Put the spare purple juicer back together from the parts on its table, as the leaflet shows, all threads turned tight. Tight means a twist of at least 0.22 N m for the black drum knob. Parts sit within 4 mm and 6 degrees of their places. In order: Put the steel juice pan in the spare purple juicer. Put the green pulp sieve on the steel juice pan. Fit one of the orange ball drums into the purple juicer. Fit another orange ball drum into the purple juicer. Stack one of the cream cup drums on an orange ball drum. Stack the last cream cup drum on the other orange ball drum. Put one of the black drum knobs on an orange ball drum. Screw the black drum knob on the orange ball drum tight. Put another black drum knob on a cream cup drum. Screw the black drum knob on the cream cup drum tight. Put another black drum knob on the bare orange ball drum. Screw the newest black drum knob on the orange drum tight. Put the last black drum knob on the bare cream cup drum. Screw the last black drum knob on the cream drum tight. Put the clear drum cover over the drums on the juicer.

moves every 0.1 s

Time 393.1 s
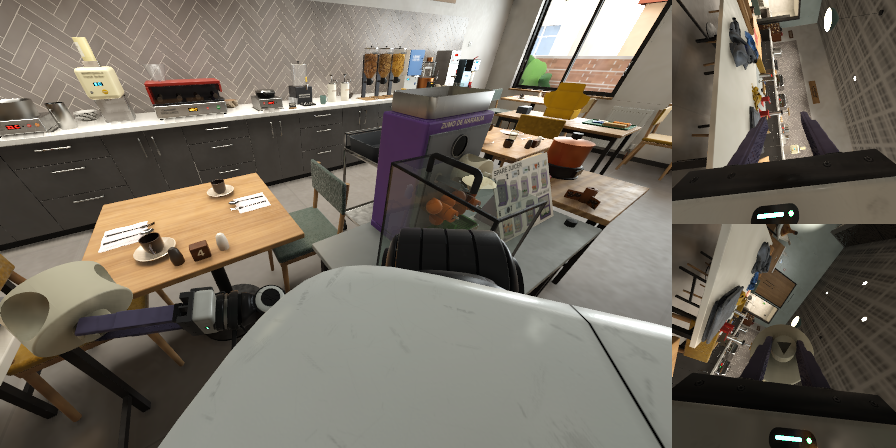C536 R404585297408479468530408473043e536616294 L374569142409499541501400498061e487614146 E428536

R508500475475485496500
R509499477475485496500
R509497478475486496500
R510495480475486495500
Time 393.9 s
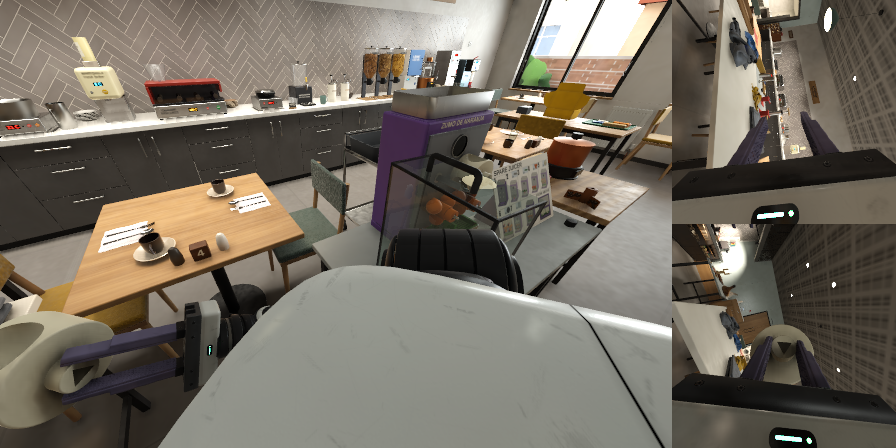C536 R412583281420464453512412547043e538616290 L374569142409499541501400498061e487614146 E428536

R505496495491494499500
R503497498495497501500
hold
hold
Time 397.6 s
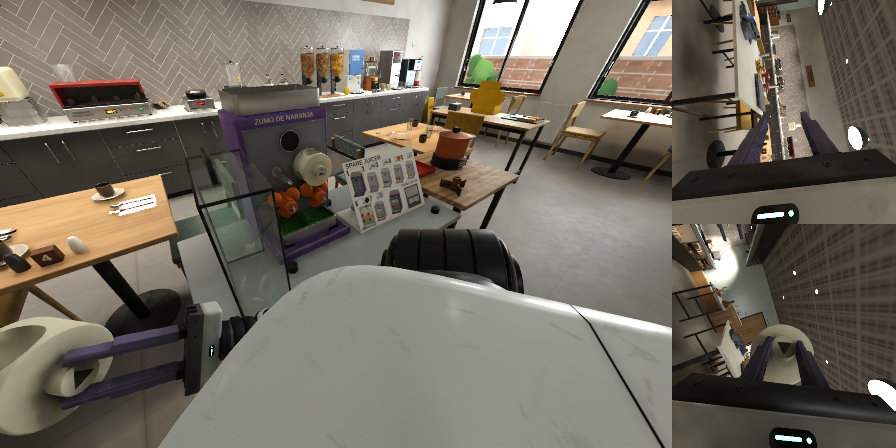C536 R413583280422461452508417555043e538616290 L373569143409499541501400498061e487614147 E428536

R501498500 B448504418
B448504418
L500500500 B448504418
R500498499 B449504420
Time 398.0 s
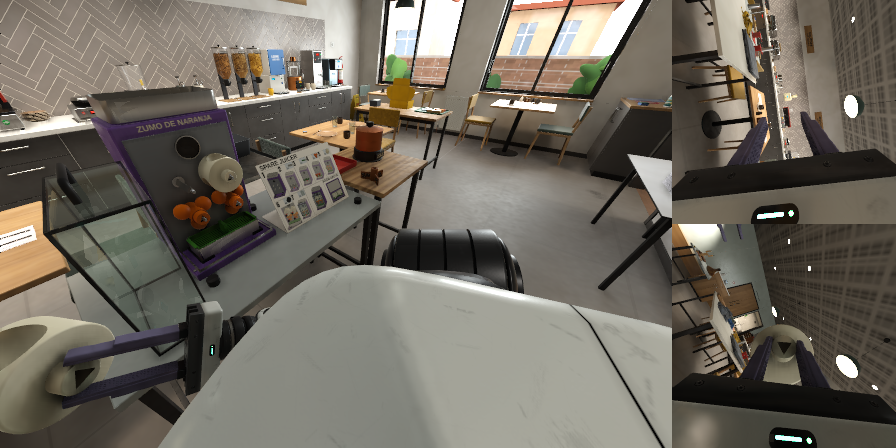C536 R413583280422461452508417555043e538616290 L373569143409498541501400498061e487614147 E428536

B450504422
B452504424
R500499499499500501500 B454503427
B457503431
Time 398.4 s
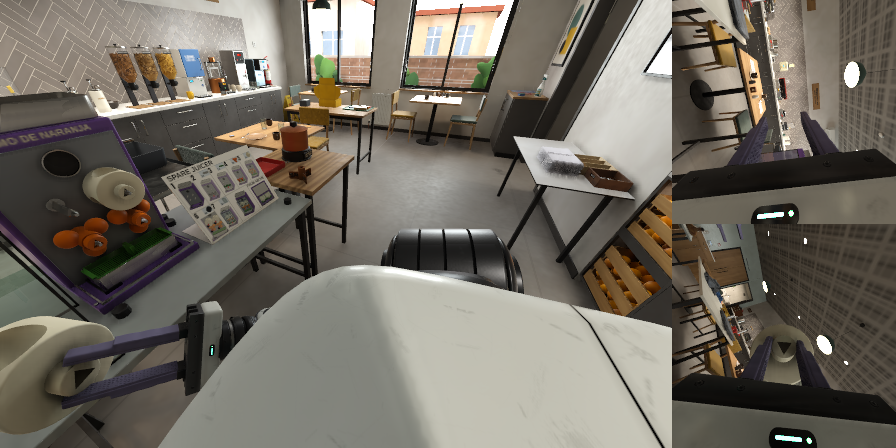C536 R413583280422460452508417555043e538616290 L373569143409498541501400498061e487614147 E428536

B460502437
R499498499 B463502442
L500500499 B467502448
B471501454
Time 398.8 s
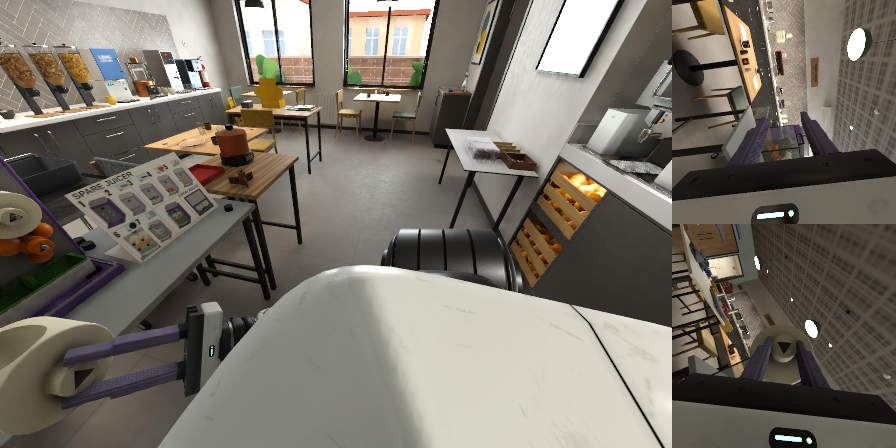C536 R413583280422460452508417556043e540616289 L373569143409498541501400498061e487614147 E428536

R499499499 L500501499 B475501461
B480501469
R499499499 L501501499 B485500476
L500501498 B490500484
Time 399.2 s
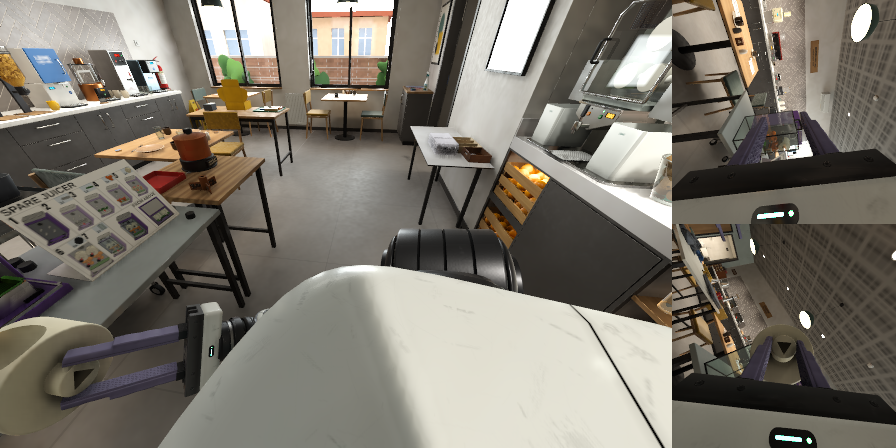C536 R413582280422460452508417556043e539616289 L373569143409498541501400498061e487614147 E428536

R499499499 L500500499 B495500492
B502500498
B511500501
B521500501
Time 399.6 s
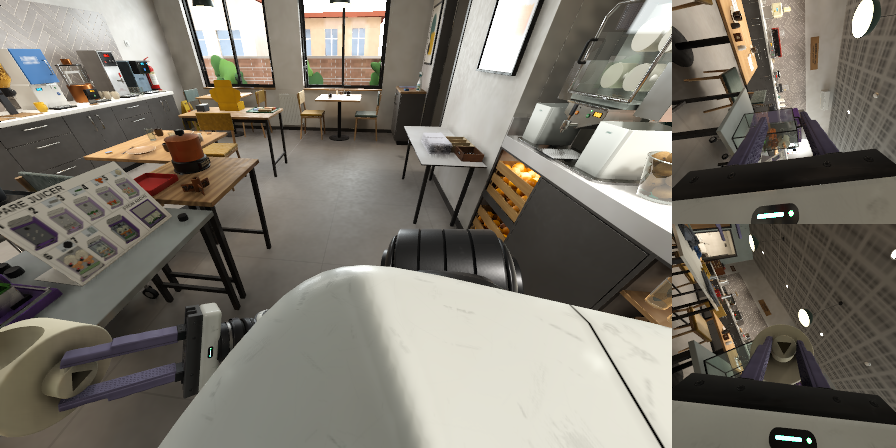C536 R413582280422460452508417556043e537616290 L374569142409498541501400498061e487614147 E428536

B530500501
R499499500501500501500 B539500501
B548500501
B555500501
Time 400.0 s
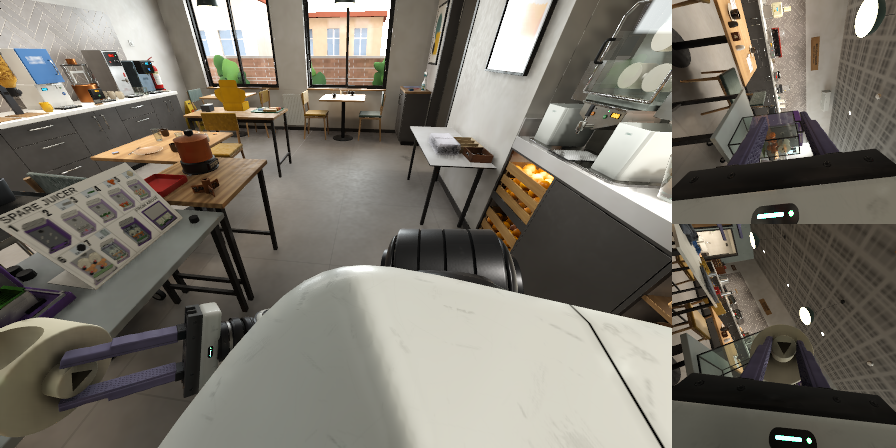C536 R413582280422461452508417555043e537616290 L374569142409498541501400498061e487614147 E428536

B560500501
B563500502
R500499500 B565500502
B567500502
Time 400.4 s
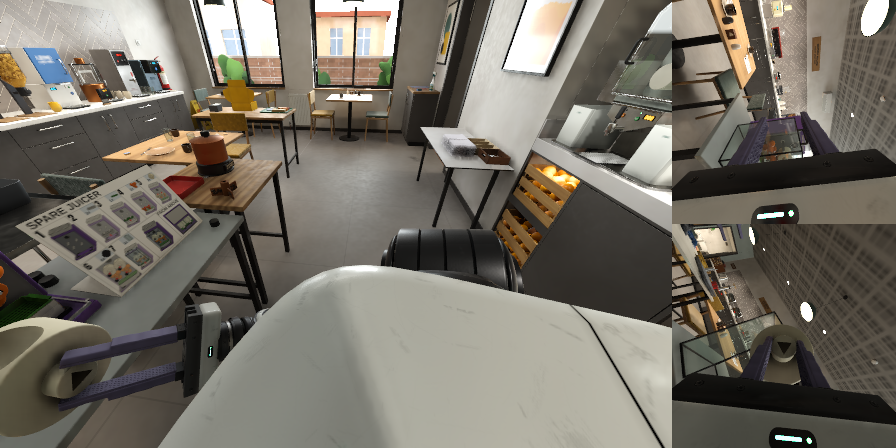C536 R413582280422461452508417555043e537616290 L374569142409499541501400498061e487614146 E428536

B566500502
B564500502
B560500501
B555500501
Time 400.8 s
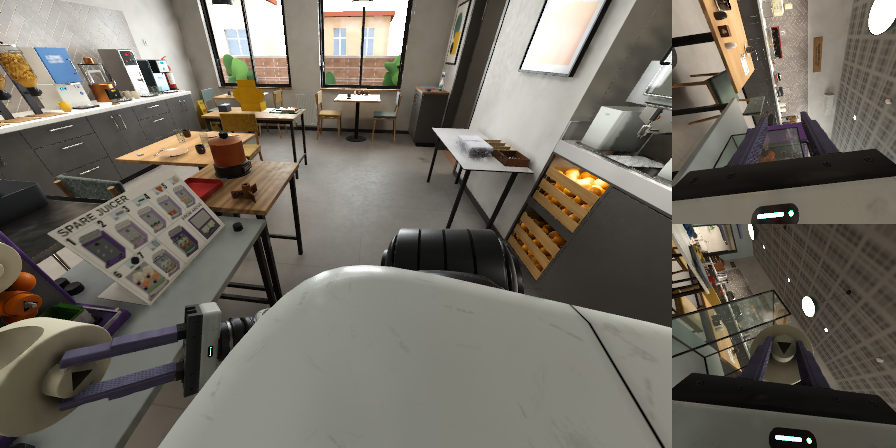C536 R413583280422461452508417555043e538616290 L374569142409499541501400498061e487614146 E428536

B548500501
B540500501
B531500501
B522500501
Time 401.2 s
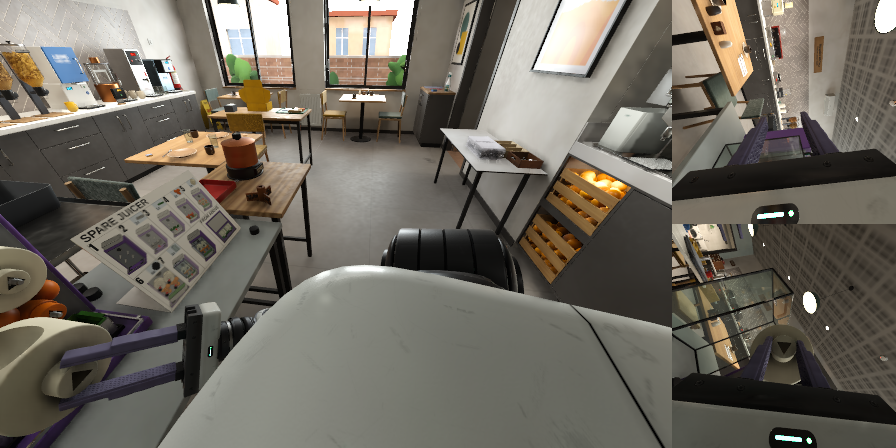C536 R413583280422461452508417555043e538616290 L374569142409499541501400498061e488614146 E428536

B512500500
hold
hold
hold
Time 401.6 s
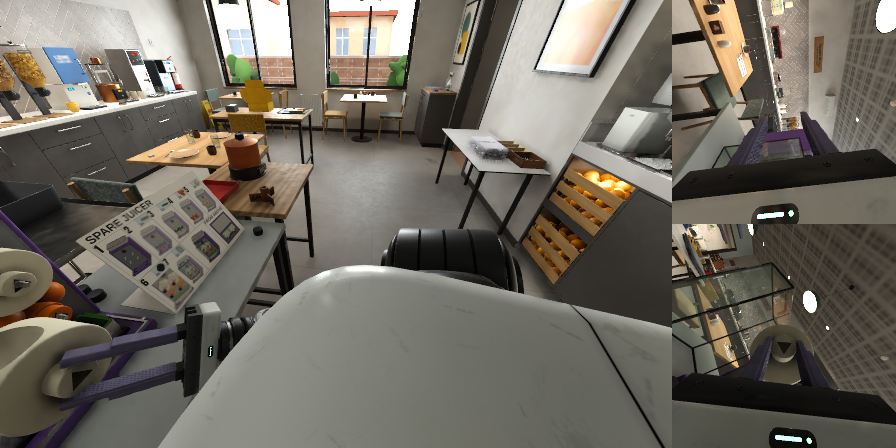C536 R413582280422461452508417555043e537616290 L374569142409498541501400498061e487614146 E428536

hold
hold
hold
R500499500 E501500
E513500
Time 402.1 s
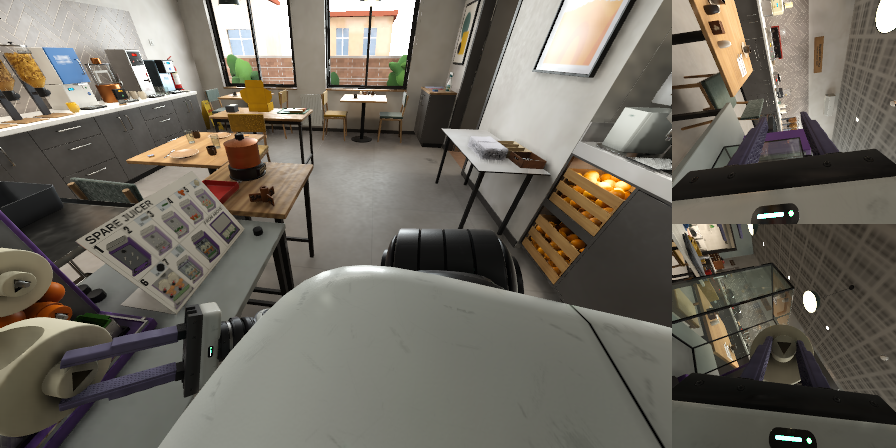C536 R413583280422461452508417555043e537616290 L374569142409499541501400498061e487614146 E428536

E537500
E569500
E600500
E626500
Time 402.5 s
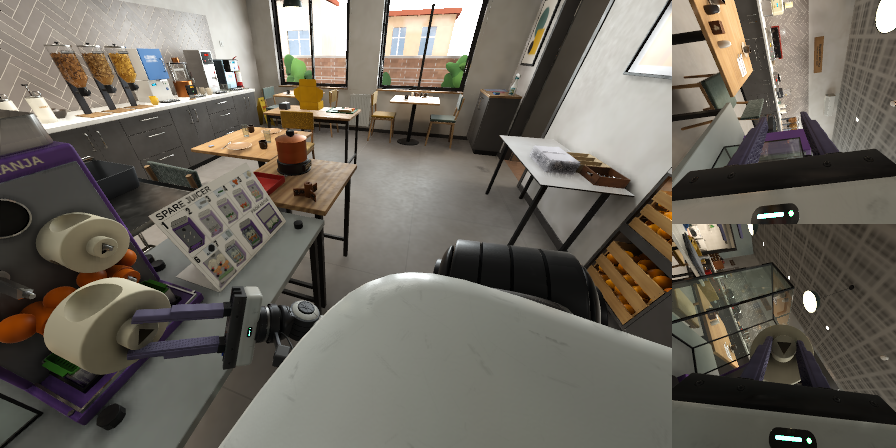C536 R428583300412461472521417551043e551616279 L356569176422499562500400498061e468614152 E442536

E644500
E652500
E649500
E635500
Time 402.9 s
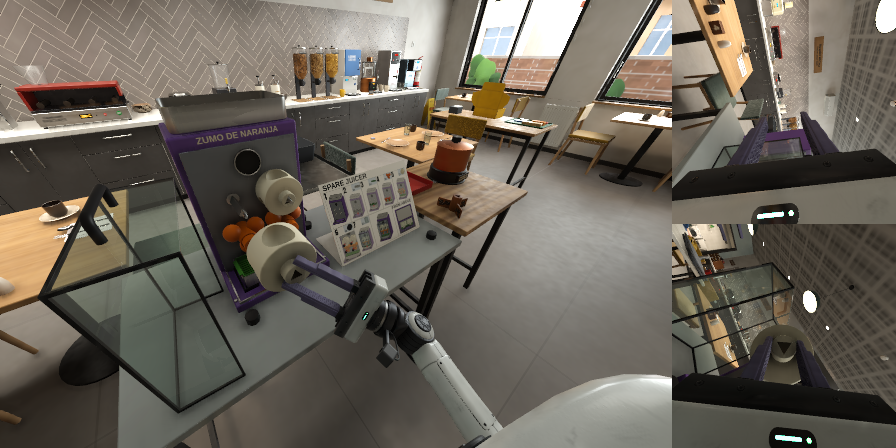C536 R485583328413461530548417529043e571616238 L353569271474499597499400498061e428614186 E479536

E612500
E581500
E547500
hold
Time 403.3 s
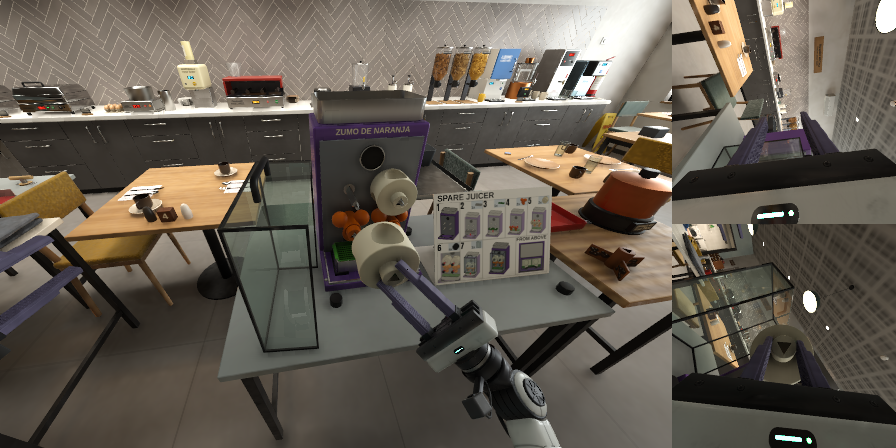C536 R526583326432461562555417507043e569616208 L383569326515499599498400499061e418614218 E502536

hold
hold
hold
hold
hold
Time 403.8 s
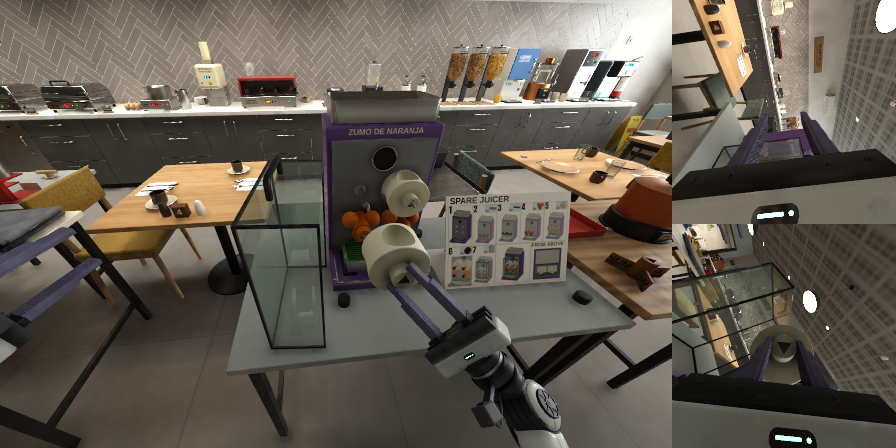C536 R529583325434461564555417506043e569616207 L385569329518499598498400499061e417614220 E504536

R497499515
R494499531
R491498544
R491499549
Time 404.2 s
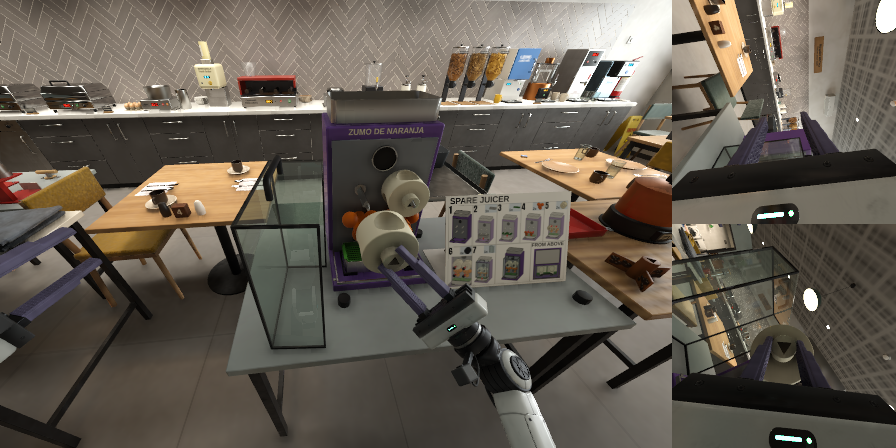C536 R526583339434460564556417506043e568617219 L385569329518499598498400499061e417614220 E504536

R491499546
R493499540
R494498530
R496499521
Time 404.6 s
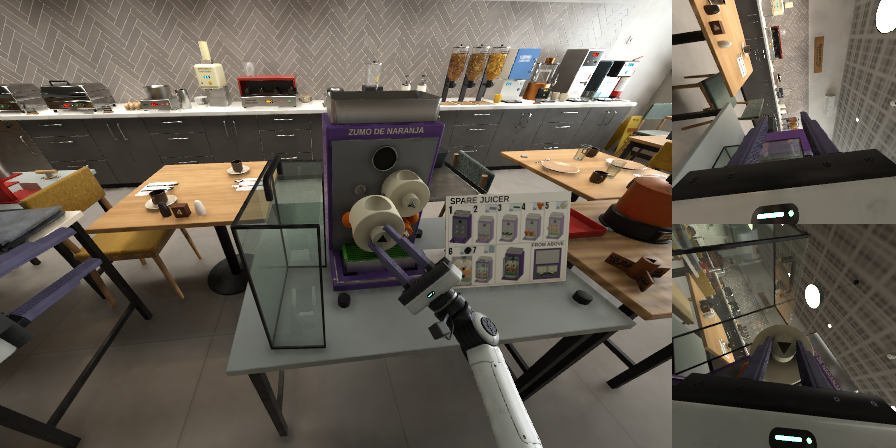C536 R523583354434460564555417506043e565615236 L385569329518499598498400499061e417614220 E504536

R498499510
R499498503
hold
hold
hold
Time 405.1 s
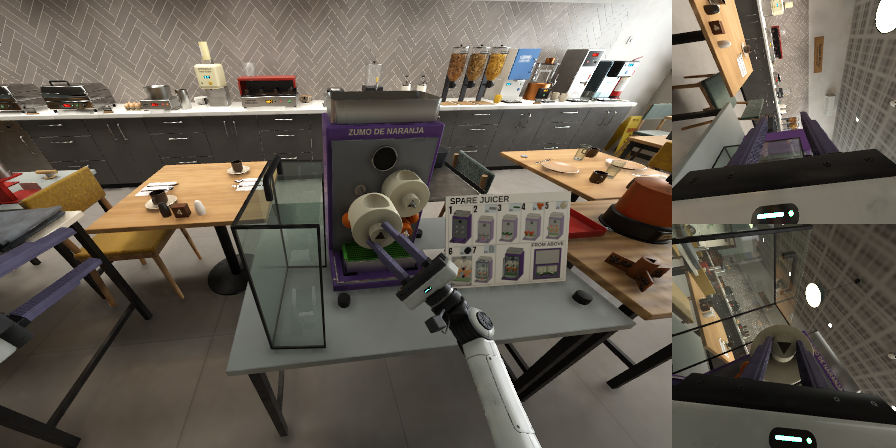C536 R522583357434461564555417506043e565615239 L385569329518499598498400499061e417614220 E504536

hold
hold
R501498498
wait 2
R499499500
hold
